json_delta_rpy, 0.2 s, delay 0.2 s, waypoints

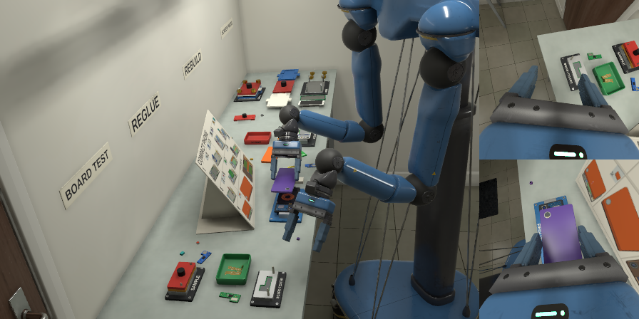R 418 -124 88, 37 58 -73, 84 -54 0, 71. L 533 296 141, 58 41 -71, 58 -82 0, 80. Base. Camera 899 1255 937, -21 -86 -46, -95 29 -12

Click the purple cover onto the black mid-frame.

{"right": {"position": {"x": 4.6, "y": 32.7, "z": -30.9}, "rotation": {"roll": 0.5, "pitch": -0.5, "yaw": 3.0}, "grip": 0.72}, "left": {"position": {"x": 0.1, "y": 0.2, "z": 0.0}}, "base": {"forward": 0.0, "left": 0.1, "turn_left": 0.0}}
